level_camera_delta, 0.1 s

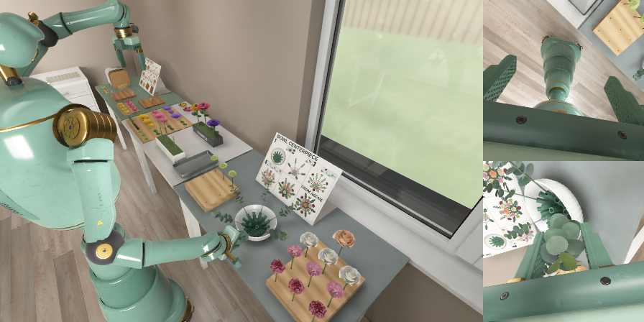R -37 827 585, 41 69 60, -49 72 -49, 42. L -491 322 1136, 0 100 0, 90 0 -44, 110. Base. Camera 1816, -2 61 79, 100 3 0

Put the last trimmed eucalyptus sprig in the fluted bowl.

R502504503500500500490 L500500500 B500500500
